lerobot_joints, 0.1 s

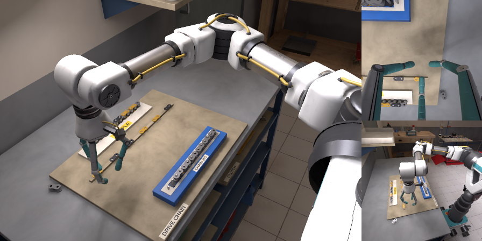R joints 100 26 -89 107 95 -92 19, 566 -14 72, -1 0 -100, 48 88 -1, 41, tips 0 -27 200, 23 13 200, -23 14 199. Torso joints 275. Base. Camera 104 314 694, 43 -63 -65, -84 -54 -3
{"j1.pos": 100.3, "j2.pos": 26.4, "j3.pos": -88.8, "j4.pos": 106.7, "j5.pos": 94.9, "j6.pos": -92.3, "j7.pos": 19.4, "grip.pos": 23, "thumb_x.pos": 0.0, "thumb_y.pos": -27.0, "thumb_z.pos": 199.5, "index_x.pos": 23.3, "index_y.pos": 13.4, "index_z.pos": 199.6, "middle_x.pos": -23.2, "middle_y.pos": 13.5, "middle_z.pos": 199.3, "t1.pos": 274.6, "forward.pos": 0.0, "left.pos": 0.0, "turn_left.pos": 0.0}

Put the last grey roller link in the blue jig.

{"j1.pos": 100.6, "j2.pos": 21.4, "j3.pos": -89.2, "j4.pos": 98.4, "j5.pos": 94.3, "j6.pos": -91.8, "j7.pos": 3.1, "grip.pos": 23, "thumb_x.pos": 0.0, "thumb_y.pos": -27.0, "thumb_z.pos": 199.3, "index_x.pos": 23.4, "index_y.pos": 13.6, "index_z.pos": 199.6, "middle_x.pos": -23.6, "middle_y.pos": 13.5, "middle_z.pos": 199.3, "t1.pos": 272.5, "forward.pos": 0.0, "left.pos": 0.1, "turn_left.pos": 0.0}
